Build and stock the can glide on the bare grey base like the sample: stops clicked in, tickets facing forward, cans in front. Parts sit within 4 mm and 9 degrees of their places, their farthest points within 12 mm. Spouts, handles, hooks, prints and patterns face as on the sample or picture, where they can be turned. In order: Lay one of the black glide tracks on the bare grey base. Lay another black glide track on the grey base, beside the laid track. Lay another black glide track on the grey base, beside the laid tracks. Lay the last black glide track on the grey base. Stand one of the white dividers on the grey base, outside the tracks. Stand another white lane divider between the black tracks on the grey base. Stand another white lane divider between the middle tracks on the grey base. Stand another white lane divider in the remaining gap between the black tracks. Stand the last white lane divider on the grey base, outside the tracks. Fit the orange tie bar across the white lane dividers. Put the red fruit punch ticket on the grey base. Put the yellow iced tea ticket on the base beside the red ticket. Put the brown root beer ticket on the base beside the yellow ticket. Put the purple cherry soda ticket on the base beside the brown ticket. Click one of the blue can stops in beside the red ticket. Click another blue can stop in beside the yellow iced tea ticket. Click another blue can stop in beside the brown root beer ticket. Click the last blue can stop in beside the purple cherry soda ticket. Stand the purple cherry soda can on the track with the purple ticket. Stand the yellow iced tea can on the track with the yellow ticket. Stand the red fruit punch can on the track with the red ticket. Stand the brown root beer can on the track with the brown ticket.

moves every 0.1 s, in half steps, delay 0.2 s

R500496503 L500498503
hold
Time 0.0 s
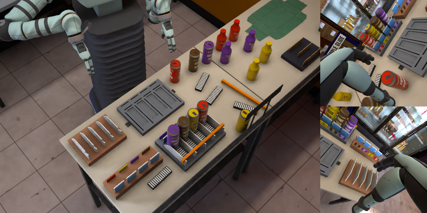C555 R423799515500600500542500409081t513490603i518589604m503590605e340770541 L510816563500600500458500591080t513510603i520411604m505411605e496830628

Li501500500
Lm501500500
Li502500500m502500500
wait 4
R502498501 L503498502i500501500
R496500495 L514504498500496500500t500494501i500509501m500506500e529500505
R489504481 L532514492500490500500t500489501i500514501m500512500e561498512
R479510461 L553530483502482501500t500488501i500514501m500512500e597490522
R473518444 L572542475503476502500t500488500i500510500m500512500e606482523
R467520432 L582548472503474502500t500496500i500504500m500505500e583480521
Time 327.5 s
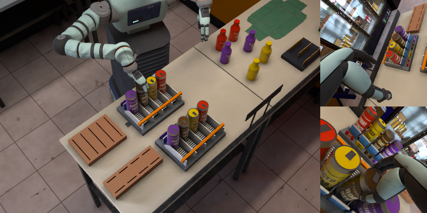C555 R479837511499600500566501425044t512511605i520567605m505567605e392799548 L546778541500600500485500599063t513499604i520423605m506423605e579767621

R500496503
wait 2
R500492503
R500488503500498500500
R499488504500496503500
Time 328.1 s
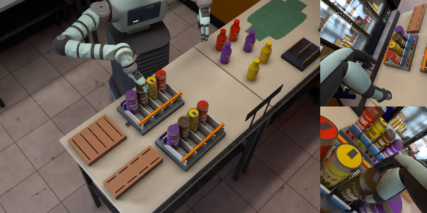C555 R479838511499600500566501425044t512511604i520567605m505567605e392800547 L546778541500600500485500599063t513499604i520423605m506423605e579767621

R499490504502492504500
R501496506
R501498506
R499500504
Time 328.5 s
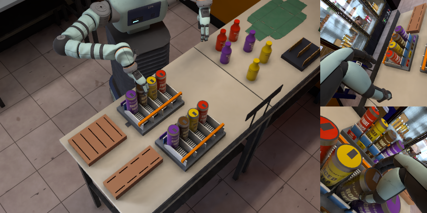C555 R479837511498600501568502427044t512511604i520567605m505567605e392800547 L546778541500600500485500599063t513499604i520423605m506423605e579767621

hold
R500496503
hold
hold
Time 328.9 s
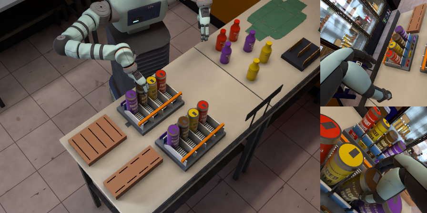C555 R479838512498600501569503428044t512511604i520567605m505567605e392800547 L546778541500600500485500599063t513499604i520423605m506423605e579767621

R500500503t501510499i500495500m500495499
Rt500501500i500500501m500499500
Rt500499500i500501500m500501500
Rt500499500i500502500m500502500
R500498500t500499500i500503499m500503500
Rt500498500i500503500m500503500
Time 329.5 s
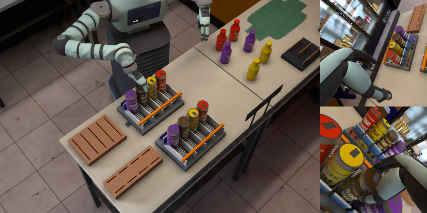C555 R479838512498600501569502427047t512509605i520568606m505567605e392800547 L546778541500600500485500599063t513499604i520423605m506423605e579767621

R500496503t500492500i500508500m500508500
Rt500492500
Rt500495500
Rt500499500
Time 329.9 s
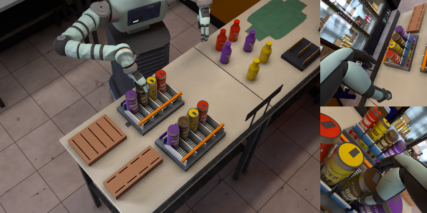C555 R479838512498600502569503427054t513505605i520572606m505572605e392800547 L546779541500600500485500599063t513499604i520423605m506423605e579767621

Rt500501500
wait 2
R500484503
R500468503
R500444503
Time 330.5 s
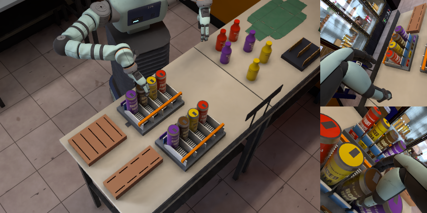C555 R479838512498600502569503427063t512501605i520577606m505576605e392800547 L546778541500600500485500599063t513499604i520423605m506423605e579767621

R500422503
R500412503
R500408503
R500408503
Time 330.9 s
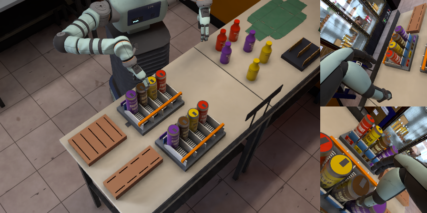C555 R479825512498600501569503427063t512501605i520577606m505576605e393796548 L546778541500600500485500599063t513499604i520423605m506423605e579767621

R500416503
R500438503
R500460503
R500480503
